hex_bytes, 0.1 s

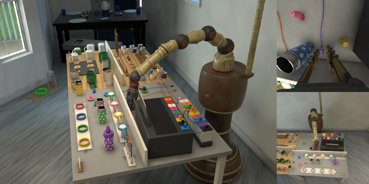R -61 1058 1777, -9 98 20, 25 22 -95, 28. Base. Camera 1102, -1 47 89, 100 1 0

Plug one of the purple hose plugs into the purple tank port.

80680A824800800800CA9800800800
